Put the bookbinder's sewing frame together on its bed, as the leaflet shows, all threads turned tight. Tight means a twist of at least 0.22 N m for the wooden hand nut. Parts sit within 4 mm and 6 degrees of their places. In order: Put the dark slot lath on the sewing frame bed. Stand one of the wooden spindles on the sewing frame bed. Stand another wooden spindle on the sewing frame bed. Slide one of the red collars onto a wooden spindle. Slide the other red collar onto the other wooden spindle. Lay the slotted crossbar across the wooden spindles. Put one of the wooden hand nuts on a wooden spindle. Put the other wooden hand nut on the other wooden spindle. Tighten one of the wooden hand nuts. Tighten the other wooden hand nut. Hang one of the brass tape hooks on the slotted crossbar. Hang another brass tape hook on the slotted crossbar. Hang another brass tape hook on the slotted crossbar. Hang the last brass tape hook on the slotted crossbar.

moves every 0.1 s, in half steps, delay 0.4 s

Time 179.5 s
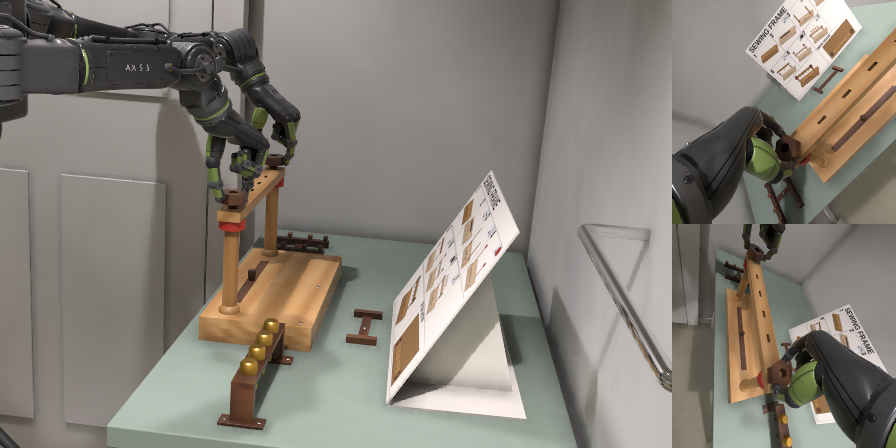C514 R460572585499600500579501562021t515522624i516571625m506545563r490541557l478541551e394519510 L471572665499600501415498553021t516478624i516428625m506456563r490458557l478458551e396529732

R501498499500596500500 L497496497499594499500
R501498499500594500500 L497498495500594500500
R499498499499574501500e532498561 L497496495500572500500
R496498499499550501500 L496496496500546500500
R494498497499538501500 L494496497500536500500
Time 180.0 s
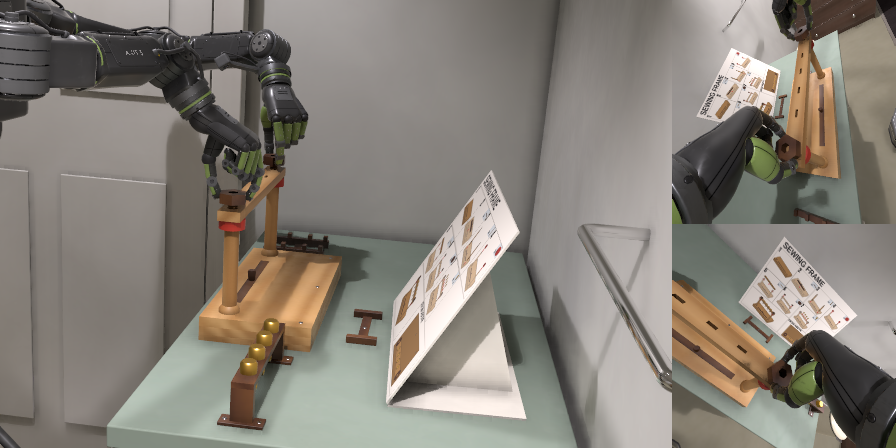C514 R460572585499600501598501482021t515522624i516571625m506545563r490543556l478542550e401520520 L471572666499600500480499598021t516478624i516428625m506456563r490458556l478458551e403532725

R496498499500534500500 L496496496500534500500e524486470
R499498499500532500500 L496496496500532500500
R499498499500532503500 L497496497500532500500
R497498497500528503500e510494528 L497498497500528500500
R496498499500524500500 L497498497500522500500
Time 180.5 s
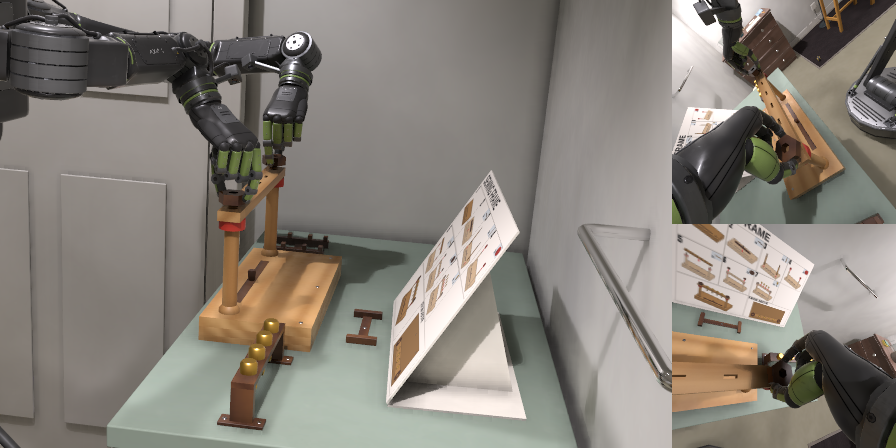C514 R460572585500600500577500437021t515522624i516571625m506545563r490543556l478542550e407520532 L471572665499600500529500596021t516478624i516429625m506456563r490458556l478458551e412531715

R496498499500520500500t503517497e508484524 L494496497500520500500
R499498499500520500500 L497496497500520500500
R499498499500520500500e507484522 L497498497500520500500
R496498499500520500500t503513498i501488498 L497498497500518500500t501488498i501512497
R497498497500512500500t501504499i500496499e505492512 L497496497500512500500t500496499i500504499
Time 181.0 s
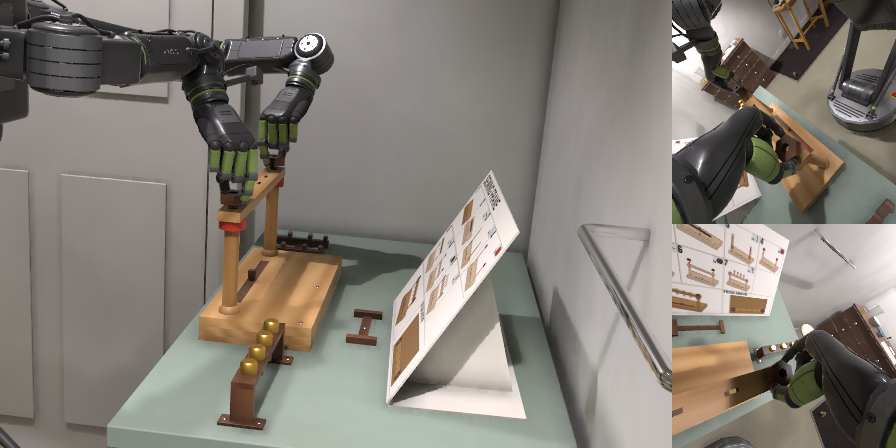C514 R460572585499600500559501420021t515522624i516571625m506545563r490543556l478542550e409519538 L471572666499600500551500586021t516478624i516429625m506456563r490458556l478458551e417530709

Rt500499500i500501500 Lt500501500i500499500
Rt499496500i500503500 Lt499503500i500497500
Rt500495500i501504500 L496498499t499504500i500495500
Rt500490500i500510500m500499505r500498504l500498504 Lt499509500i500491500m500501505r500501502l500501501
Rt500493500i499507500m500498507l500499503 L496498499m500500506r500502506l501502505
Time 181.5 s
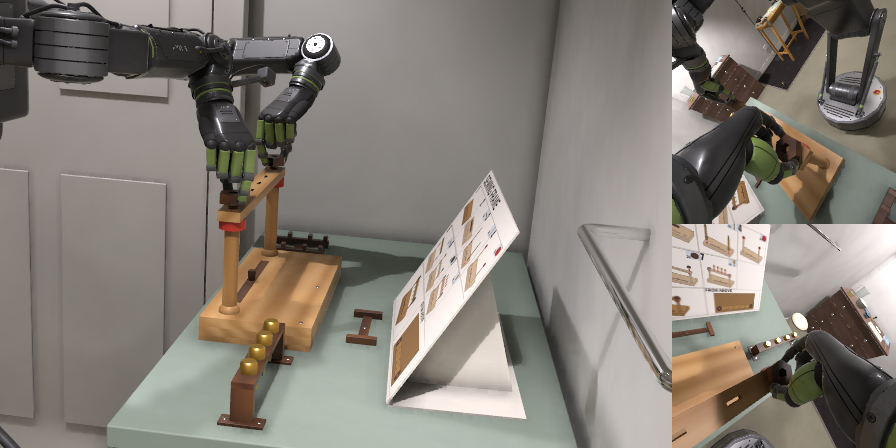C514 R461572585499600500548500412023t515521624i515573625m506545563r490543556l478542550e410516541 L471572665499600500562500579023t516480624i516428625m506456563r490458556l478458551e419529705

Ri499504500m500498507r500498507l501498505 Lt500505500m500500506r500500505l500501504
Rm500500506r500500504l501499503 Lm500500506r500500503l500501502
Rm500501504r500500504 Lm500501505r500500502l500500502
R499498499500496500500m500501503l500500502 L496498499500496500500r500500502
R499498499500470500500r500500502 L497498500500470500500i499500500r500500502
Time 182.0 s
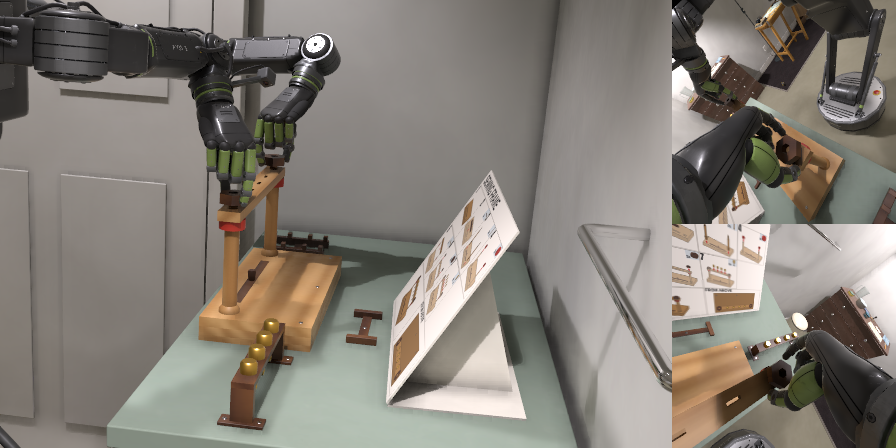C514 R461572585499600500548500412035t515512624i515582625m506543570r490541561l478540554e410516541 L471572665499600500562500579037t515489624i516418625m506456569r490459561l479460555e419529705

R497498500501442499500r500500502l500500502 L499496499501440499500r500500502l500500502
R496496499501420499500e476486433 L497494500501418499500r500500502e450508571
R494496497501406499500r500499501l501500501 L497494500500404500500
R496496496501400499500l501500501 L497496500500398500500m500499501r500501501
R496498496500400500500e459500423 L499496499500398500500l501501501
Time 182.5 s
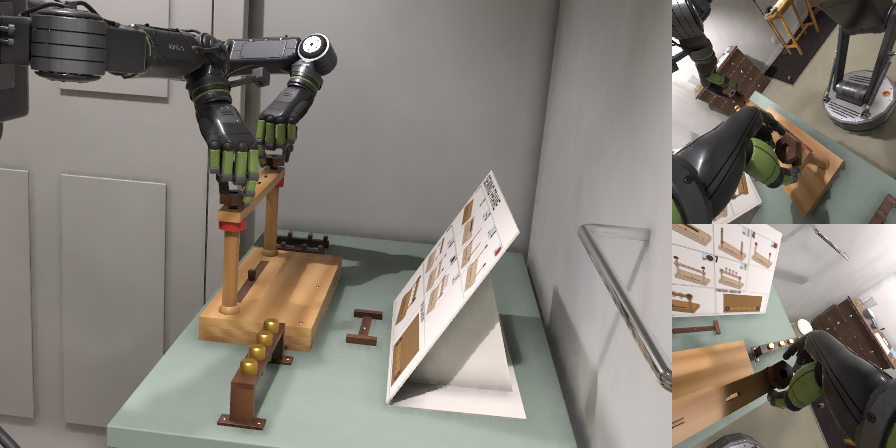C514 R461572585499600500567501425036t515511624i515582625m506543574r490541565l478539558e409515536 L471572665499600501542500591037t516489624i515418625m506457574r490459564l478460558e415531711

R497498497501406499500 L500494497499406499500
R497498497501412499500e466500451 L499496499500412497500e477494523
R497498497501418499500e474490466 L497498497500418500500e479484521
R500498497503424500500 L496496499499424499500
R500496497503428500500 L499494499499426499500e496504502
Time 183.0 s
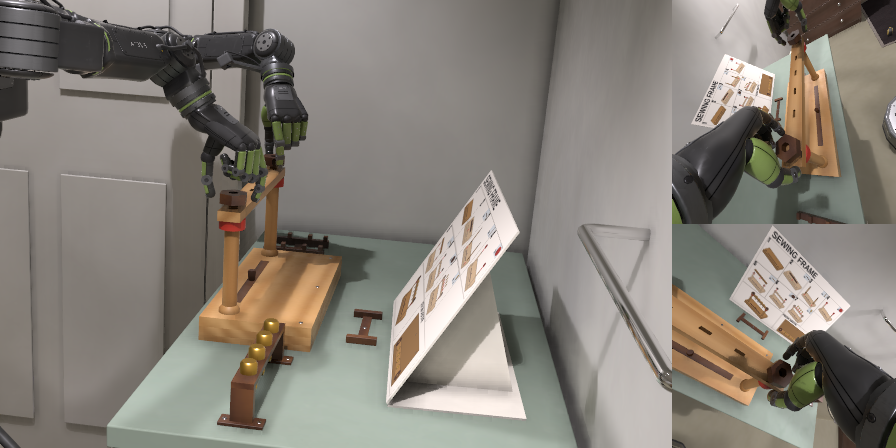C514 R460572585499600500600501506036t515511624i515582625m506544574r490540566l479539559e399514516 L471572666499600501454498589037t516489624i515418625m506456575r490460566l479461560e399530729

R498498496503430500500 L497498497500426500500
R498498496501430499500 L498498496500428500500
R499498499500426500500e509554514 L498496496500426500500
R499498499500418500500e520578534 L497496497501418501500e542512462
R496500496500412500500 L496498499501410501500
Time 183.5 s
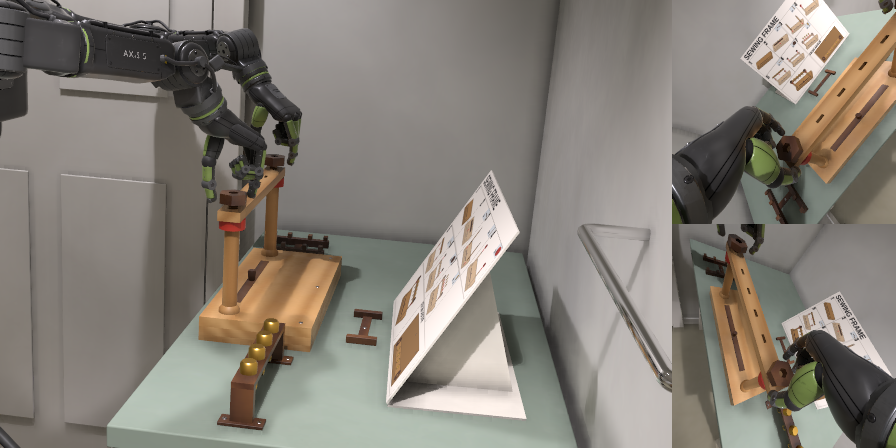C514 R460572585499600500571501571036t515511624i515582625m506544574r490540566l479539559e395514510 L470572666499600500407499535037t516489624i515418625m506456575r490460566l479461560e396529731

R497500497501406499500 L500494497501404501500
R497504497500402500500t500503500i500496500 L497502497501402501500t499496500i500504500
R497500500500410500500i500495500 L497498497501410501500i500505500e554508428
R497496500500428497500t500506500i500494500m500500499r500500499 L496496499503428503500t500493500i501506500m500500499r500500499l500500499e543488442
R496496499499456499500t500507500i500495500m499500500r500501500 L496494499503456503500t500493500i500505500m500501500r500499500l500499500
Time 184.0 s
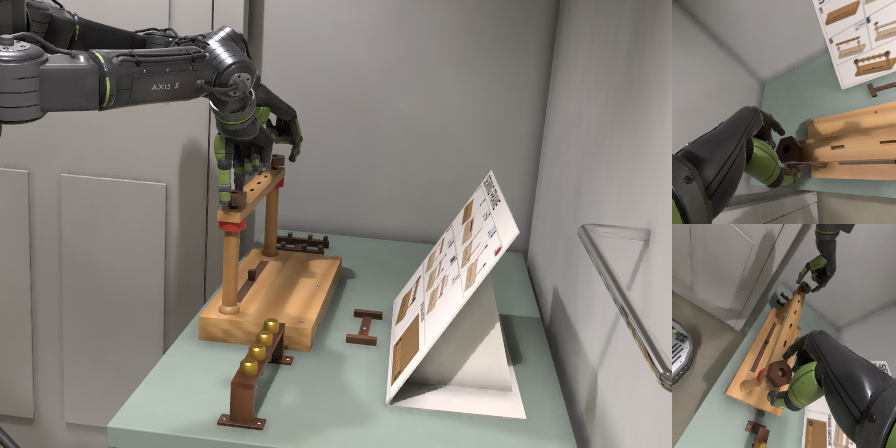C514 R460572585499600500500500600036t515511624i515582625m506544574r490540566l479539559e401527520 L471571665499600500409499458037t516489624i515418625m506456575r490460566l479461560e407533721

Rt500504500i500495500m500500501 L496496499501484501500t500497500i500505500
Rt500504500i500495500m500500501 Lt500497500i500504500r500500501l500500501
R496498499499500499500t500504500 L497498497500500500500t500497500i500503500
Rt500502500 L497498497
R499498499500500500500t501508498i501491498m500500498r500500498l500500499 Li500503500r500500499
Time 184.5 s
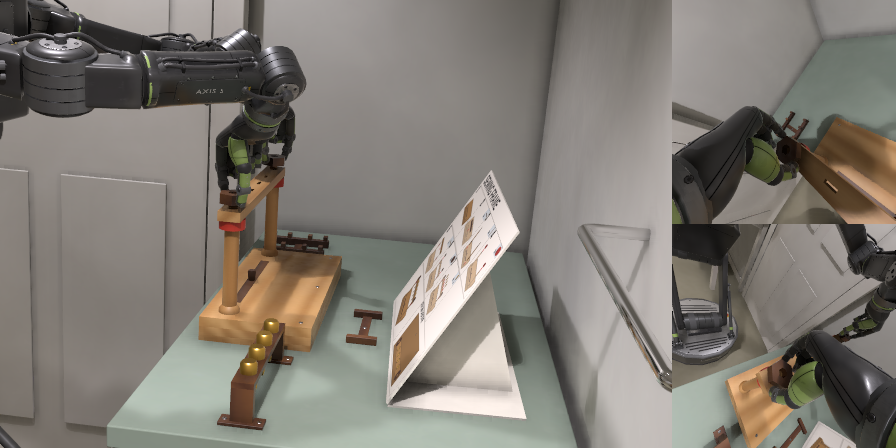C514 R460572585499600501449499586026t515518624i515575625m506543574r490540566l479539559e408525536 L471571666499600501444500417025t515481624i515425625m506457574r490460566l479461559e416533709

R499498499500502500500t501515497i502485497m500500497r500500497l500500497 L497498497500502500500t500493499i501510498m500500498r500500498l500500498e503492500
R497498497500524500500t501516496i502484496m500500497r500500497 L497498497500524500500t501486497i502516496m500500497r500500497l501500497e494476519
R497498497500554500500t501517496i502483496m500500497r500500497l501500497 L499498499500554500500t501485497i502517496m500500497r500500497
R497498497500578500500m500500497r500500497 L497498497500578500500t501484497i502517496m500500497r500500497l501499497e462480557
R497496497499592499500m500500497r500500497l501501498 L496498499499594499500m500500497r500500497
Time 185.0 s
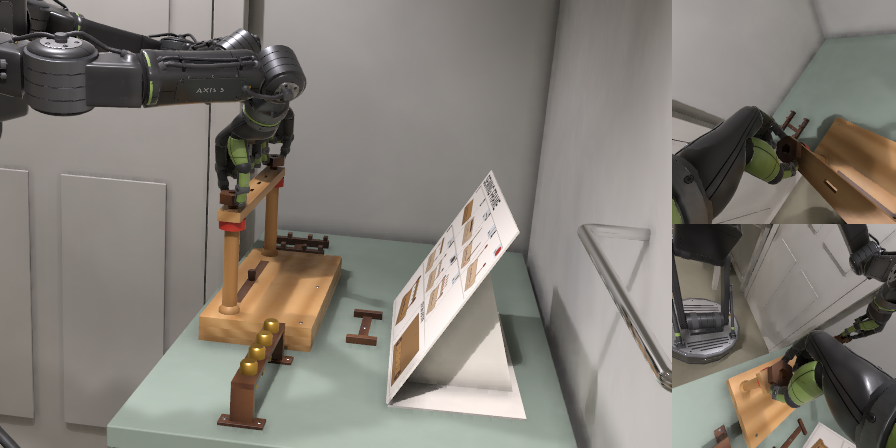C514 R460572585499600500449499586021t515521624i515571625m506543573r490541564l479539558e408525537 L471571665499600501444500417022t515479624i515428625m506457574r490460566l478461559e416532709

R497496497501596499500m500500497r500500497l500500498e457492422 L497496500499598499500m500500497r500500497l500500498
R497496500501592499500 L499496501499594499500m500500497r500500497l500500498
R497496500500586500500m500500497r500501497l500500498 L499496501499586499500
R500496500501582499500 L499496501499582499500m500500497r500499497l500499498
R499496499501580499500i502484496m500500497l500501498e489486485 L500498500499580499500
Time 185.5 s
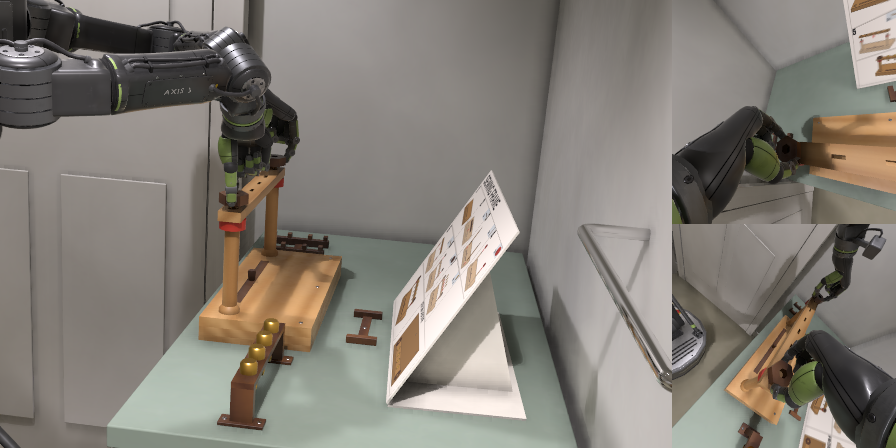C514 R460572585499600500517500598021t514521624i516571625m506543568r490541560l479540554e399526517 L471572665498600501403499475020t516479624i515429625m507457569r490460561l479460555e405527725

R499496499500580500500t503516497m500501498r499501498 L500496500499580499500
R497496500500580500500 L499496499499580499500t500485497m500499498r499499499l500499498
R500498500500582500500 L499498499499580499500
R500498500500584500500i501485496m500501499r500501500l500501500 L499498499499582499500
R500498500500586500500 L499498499499588499500i503515497m500499499r500498499
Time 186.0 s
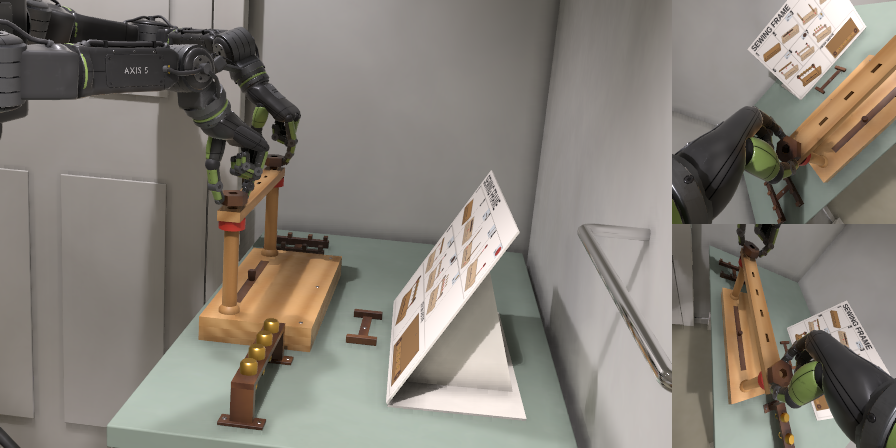C514 R460572585499600500581501558021t514521624i516571625m506544564r490542557l479541551e394522510 L470572666498600502414498551020t516479624i515429625m507457565r491459557l479459552e396525732

R499498499499594501500t503515497i501486497 L497498497497594500500
R499498499500598503500e542502576 L498498496499598501500t499486497
R499498499499602501500t502514497i501487497 L497498495500602500500
R499500499499596501500e536506586 L494498495499598499500t499487498i501514497e564490423
R496500499499568501500t502513498i502488498e523498564 L494498495500570500500i501513497e546488439
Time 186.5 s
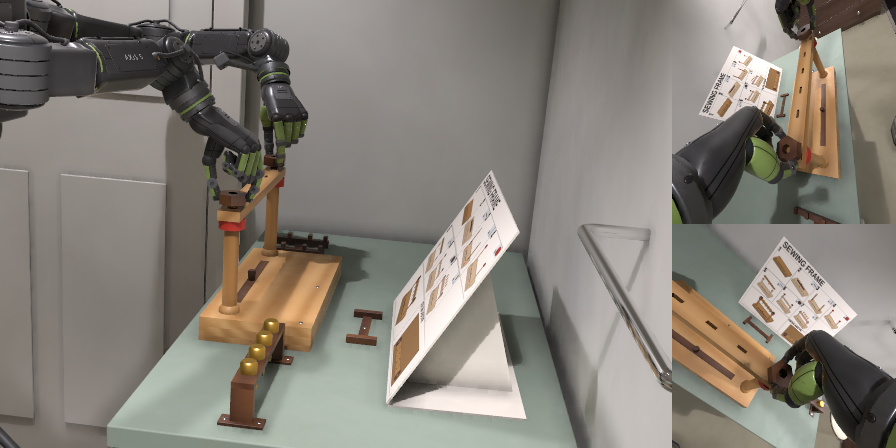C514 R460573585499600501598501481022t515521624i515571625m506545562r490543556l478542551e401522520 L471572666499600501477499597021t516479624i516429625m507455563r490457556l478458551e403529726

R494498497499538501500t502512498i502488498e514488539 L496498496500540500500t501488498i501512497e528490460
R494498497500524503500i501489498e510488528 L494498497501526501500t501489498i501510498
R496498499500522503500t502510498i501489498e507488522 L494498497503522500500t501490498i501509498
R499498499499522501500t502509498i501491498e509484526 L497498497501520499500t500491498
R497498500500520500500t502506499i501493499e507484522 L499498499500520500500t499493499i500506499
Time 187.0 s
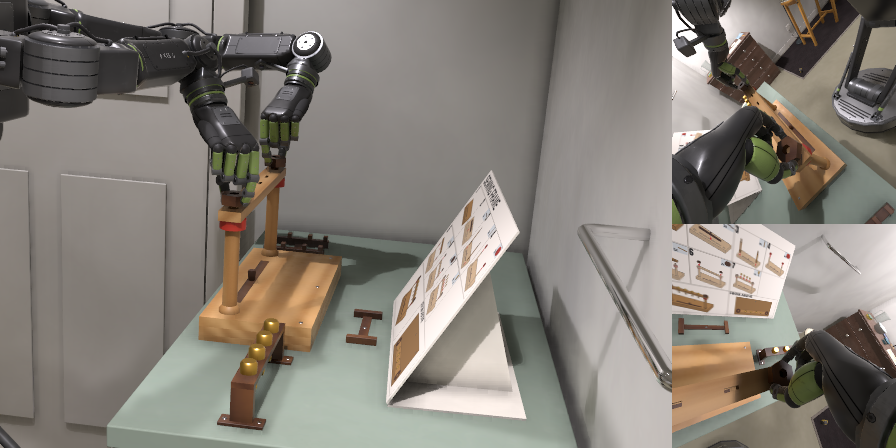C514 R461573585500600500563500422022t515521624i515571625m506545562r490543556l478542551e409522537 L471571665499600499547501588022t515479624i516430625m506455563r490457556l478458551e416527711

Rt500502500i500498500 L496498499t499498500i500502500
Rt500499500i500501500 L496498499500504500500t500501500i500499500
Rt500497500i500503500 Lt500503500i501497500
Rt500495500i500505500 L497498497t500505500i501495500
R499498499500502500500t500491500i500510500m500499505r500499502l501498502 Lt500509500i500489500m500501505r500502503l500501504
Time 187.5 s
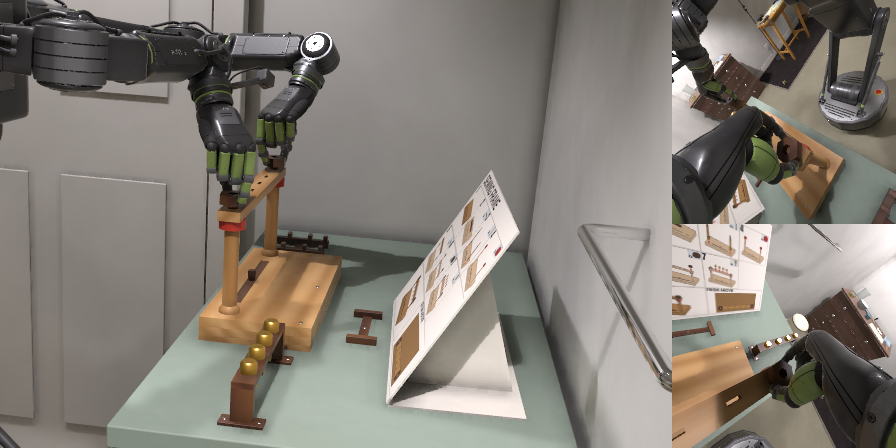C514 R461572585499600500548500413023t515521624i515572626m506545562r490543556l478542551e410518541 L471571665499600500562500579023t516480624i515429626m506455563r490457556l478458551e419526706

Rt500493500i500508500m500498507r500498506l501497503 Lt499506500i499492500m500501506l500501503
R497498497500500500500t500496500i500504500m500498507r500499505l500499504 Lm500500506r500502507l501502505
Rm500500506l500499504 Lm500500506r500500504l500500503
Rm500500505r500500502 Lm500500505r500500503l500500503
R497498497500494500500r500500502l501500502 L496496499500496500500r500500502l500500502
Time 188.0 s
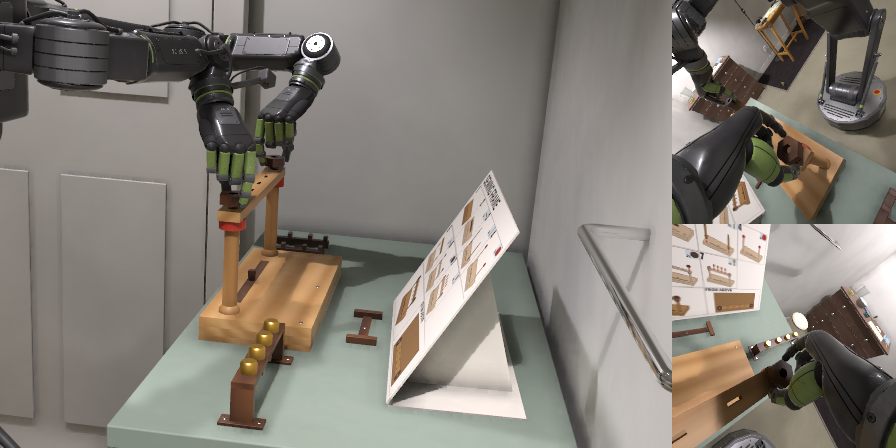C514 R461573585499600500548501412036t515512624i515582626m506544567r490541559l479540553e410518542 L471572665499600500562500578036t515489624i515419626m507456567r490459558l478459553e419526706

R499498499500470500500r500500502l501500502 L497496500500470500500m500500502r500500502
R497498500500442500500r500500502 L497498500503440500500r500500502l500500501
R496496499501420499500l500500502e478484432 L497498500503418500500r500500502l501500501
R494496497501406499500r500499501 L497496500501406499500
R496496496501400499500r500499501 L497494500499400499500r500501501e439494571
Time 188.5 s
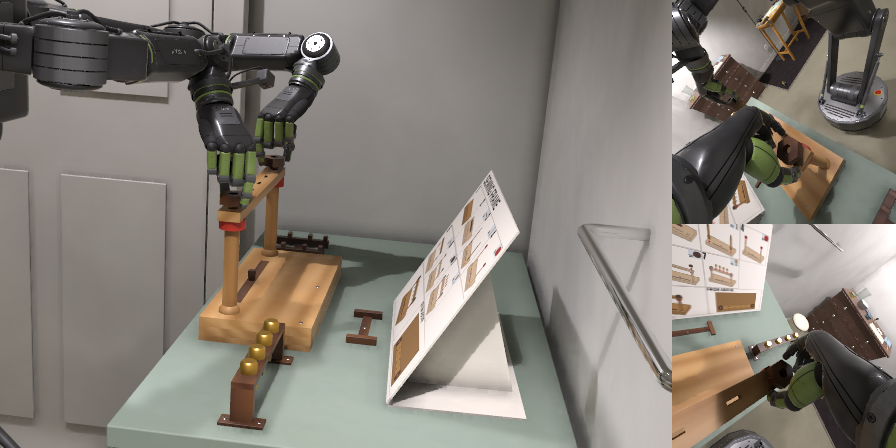C514 R461573585499600500556501417037t515511624i515582626m506543574r490541564l479539558e410518539 L471572665499600500554500584037t515489624i515418626m506456574r490459564l478460558e418527708

R496498496501400499500 L499496499499398499500l500501501
R497496497501406499500 L499496499499404499500
R497498497500412500500e469500451 L499498499499412499500
R497498497501418499500e475490465 L499498499500418500500e484492515
R499498499503422500500 L497496497500422500500
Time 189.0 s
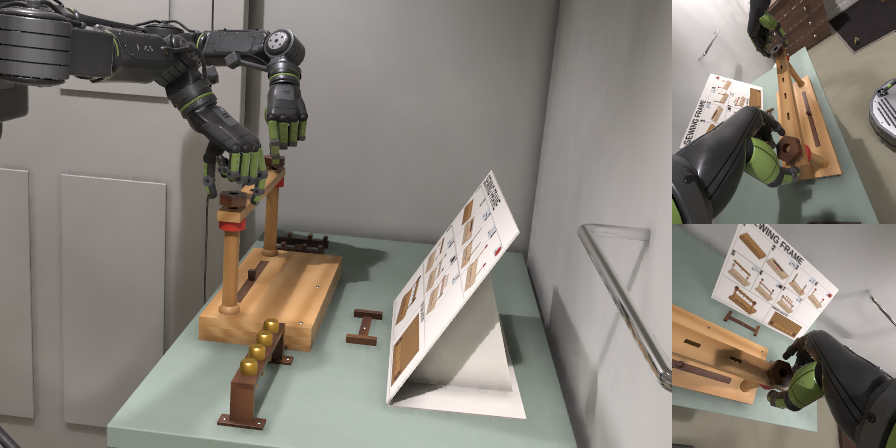C514 R460572585499600500599501488037t515511624i515582626m506543574r490540566l478539560e401516519 L471572666499600501471498596037t515489624i515418626m506456574r490460566l479461559e402526727

R500498497503426500500 L497496497499426499500
R498496496503428500500 L497496497499426499500
R498498496500428500500 L497498497500426500500
R500498497500426500500 L498498496501424501500
R497500497500418500500e520556534 L500498497501418501500
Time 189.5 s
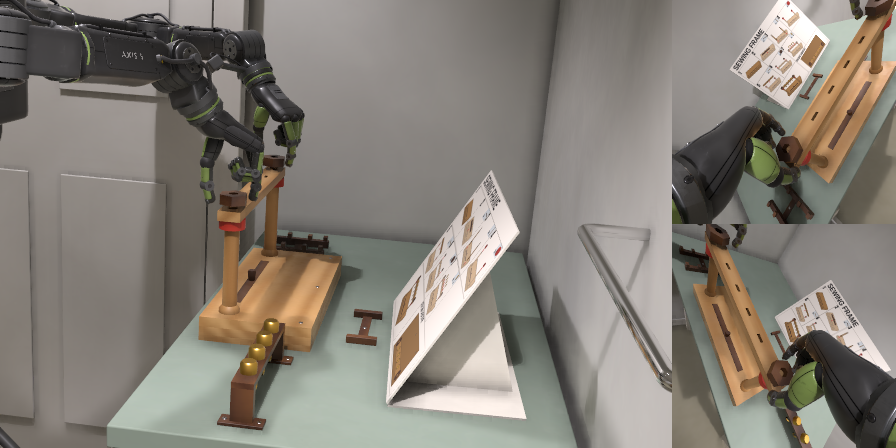C514 R460572585499600500579501562037t515511624i515582626m506543574r490540566l479539560e395516510 L470572666499600500412499548037t515489624i515418626m506456574r490460566l479461560e396524733

R497500497501412499500 L499498499501412501500
R497500497501406499500 L497498497501404501500
R496498499500402500500t500505500i500496500 L496500496501402501500t500495500i500505500
R496498499500412500500t500504500i500495500 L497498497501414501500t500496500
R497498500500430500500t500506500i500495500m500500499l500500499 L496498499503432503500t501494500i501505500m500500499r500500499l500500499e542492444
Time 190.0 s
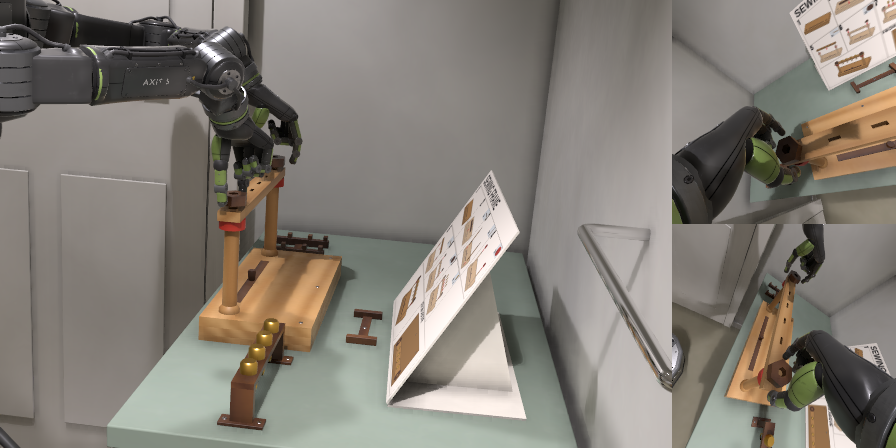C514 R460572585499600500525501597037t515511624i515582626m506543574r490540566l479539560e397523514 L471572666499600500401499484037t515489624i515418626m506456574r490460566l479461560e402526728

R497498500499460499500t500502500i500496500m500501500l501500500 L494498497503458503500t500498500i500504500m499500500r500499500l501500500
R496496499499486499500t500504500i500494500 Lt500496500i500506500
Rt500504500i500494500m500500501 L494496497500498500500t500496500m500500501l500500501
Rt500504500 Lt500496500
Rt500504500 L499498499t500496500i500501500
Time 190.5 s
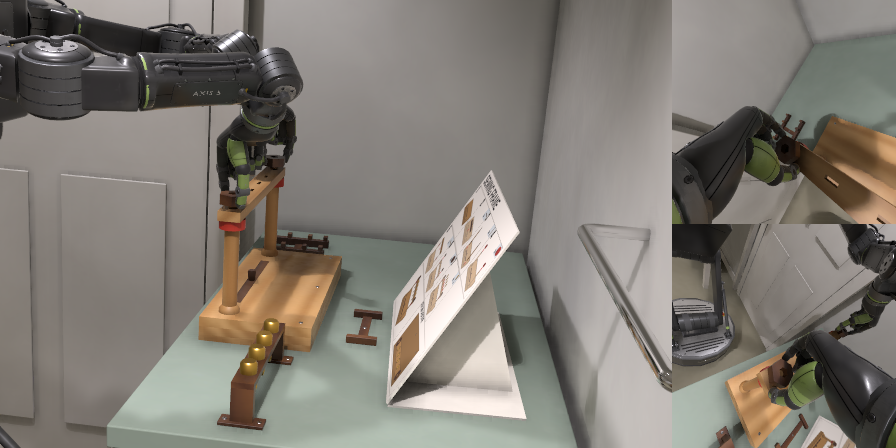C514 R460573585499600501450498586028t515516624i515576626m506543574r490540566l479539559e408526536 L471572665499600501442500419028t515484624i515424626m506456574r490460566l479461559e416527711

R499498499500504500500t501506499i501492498m500500499 L499498499500504500500t500495499i500507498m500500499r500500499l500500499
R499500499500528500500t501512498i502486497m500500497r500500497l500500498e488502471 L499498499500528500500t501489498i502514497m500500497r500500497l501500497
R496500499499556499500t501514497i502483496 L499498499500556500500t501484496i502519495
R494498497499578499500t501516497m500500497r500500497l501500497 L497496497500578500500m500500497r500500497l501499497e459486558
R497498497500594500500t502515497i501485496m500500497r500500497 L496498499499594499500t500484497i502518496m500500497r500500497
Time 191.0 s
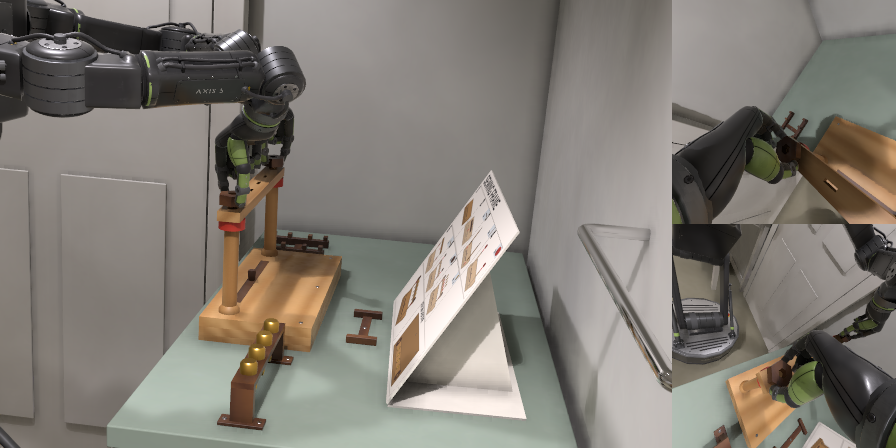C514 R460572585499600501450499586022t515520625i515571626m506543574r490540566l479539559e408525536 L471571665499600500441500419022t515479624i515428626m506456574r490459566l478461560e416527711

R497498497503596500500t502513497i501487497m500500497l501501497e459488426 L497496500499596499500m500500497r500500497l501500498
R499496499501592499500t503511498i501489498m500500497r500500497 L499496501499592499500m500500497r500500497l500500498e448488553
R499496499501586499500t503510498i501490498m500500497l500500498 L500496500499586499500t500485497i502515496m500500497r500500497l500500498
R499496499501580499500t502509499i501491498m500500497r500501497l500500498 L500496500499578499500t500488498i502512497m500500497l500500498
R499498499500576500500t502508499i501492498m500500497l500500498e491488489 L499498499499576499500t499493499i501508499m500500497r500499497l500499498e477490520
